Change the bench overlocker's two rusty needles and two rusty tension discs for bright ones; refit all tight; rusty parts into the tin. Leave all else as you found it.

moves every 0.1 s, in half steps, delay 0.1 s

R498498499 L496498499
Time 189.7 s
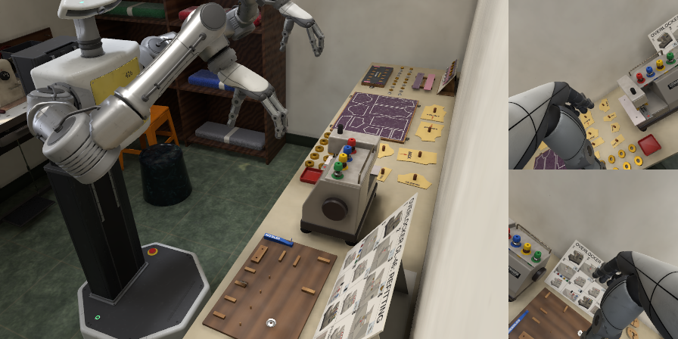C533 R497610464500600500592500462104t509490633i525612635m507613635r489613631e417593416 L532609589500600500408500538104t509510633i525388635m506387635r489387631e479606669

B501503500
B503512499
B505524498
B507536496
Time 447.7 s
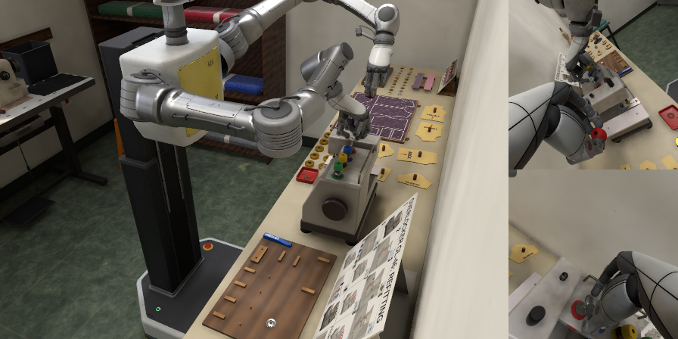C533 R566655523500600500590500457006t517536623i518567624m507548568r489546560e507607455 L590640574500600500532500595014t516466633i526436635m507436635r489454560e545570658

Rt500511496 Lt494489497
R498500501t500511496 Lt494489497
R496504501t500511496 Lt494489496
R496506499t500511496 Lt494489496
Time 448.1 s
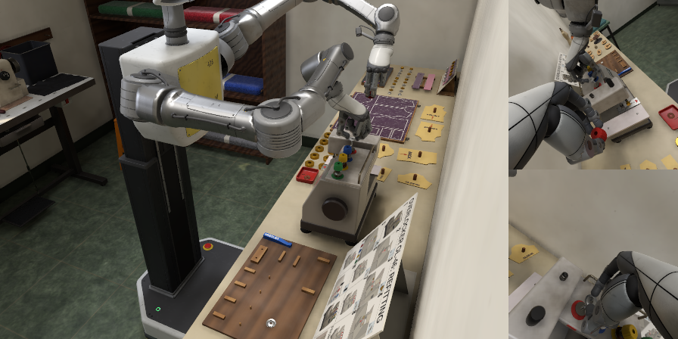C533 R566656524500600500590500457006t517536623i518567624m507548568r489546560e507607455 L590640574500600500532500595014t516466634i526436635m507436635r489454560e545570658

R496504499t500511496 Lt494489496
R496502499t499511496 Lt494489497
R498500499t499511496 Lt494489497
R499500498t499511496 Lt494489497
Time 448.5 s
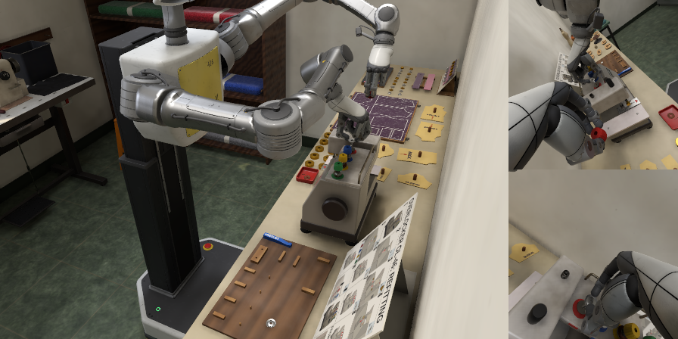C533 R565657524500600500590500457006t517536623i518567624m507548568r489546560e507608455 L590640574500600500532500595014t516466633i526436635m507436635r489454560e545570658

Rt499511496 Lt494489497
R495500497t499511496 Lt494489497
Rt499511496 Lt494489497
Rt499511496 Lt494489497
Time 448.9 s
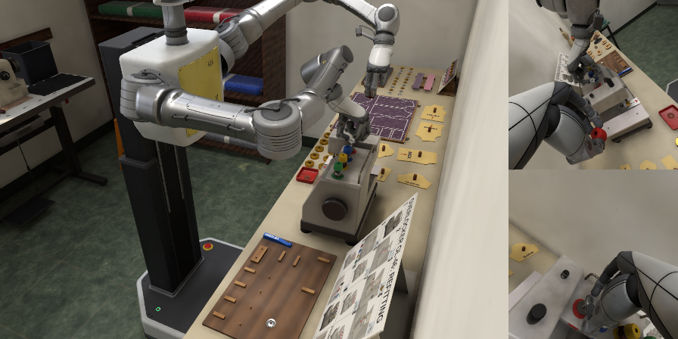C533 R565657523500600500590500457006t517536623i518567624m507548568r489546560e507608454 L590640574500600500532500595014t516466634i526436635m507436635r489454560e545570658

R496500501t499511496 Lt494489497
Rt499511496 Lt494488496
Rt499511496 Lt494488496
R499498498t499511496 Lt494489496
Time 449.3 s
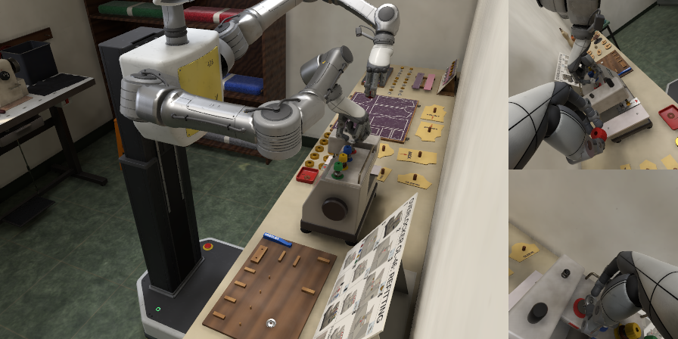C533 R565657524500600500590500457006t517536623i518567624m507548568r489546560e507608455 L590640574500600500532500595014t516466634i526436635m507436635r489454560e545570658

R498500499t499511496 Lt494489497
Rt499511496 Lt494489497
Rt499511496 Lt494489497
Rt499511496 Lt494489496
